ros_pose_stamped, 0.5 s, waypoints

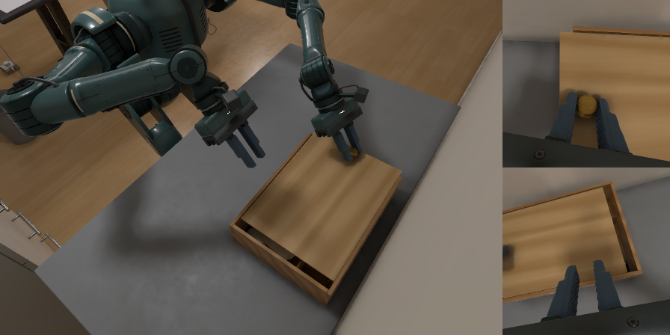R 571 -259 224, 61 1 -79, 0 -100 -1, 20. L 690 -36 98, 65 -15 -75, -23 -97 0, 23. Base. Camera 841 -560 739, -40 43 -80, 79 62 -6
right_pose: {position: {x: 0.5706, y: -0.2587, z: 0.2243}, orientation: {x: -0.946, y: 0.003, z: -0.325, w: 0.005}}
right_gripper: {position: 0.0196}
left_pose: {position: {x: 0.6897, y: -0.0357, z: 0.0984}, orientation: {x: 0.929, y: -0.109, z: 0.352, w: 0.039}}
left_gripper: {position: 0.0233}
base: {forward: 0.0000, left: 0.0000, turn_left: 0.000}

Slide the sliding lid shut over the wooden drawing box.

right_pose: {position: {x: 0.5704, y: -0.2587, z: 0.2245}, orientation: {x: -0.946, y: 0.003, z: -0.325, w: 0.005}}
left_pose: {position: {x: 0.6895, y: -0.0414, z: 0.0994}, orientation: {x: 0.928, y: -0.109, z: 0.353, w: 0.035}}
left_gripper: {position: 0.0176}
base: {forward: 0.0000, left: 0.0001, turn_left: 0.000}
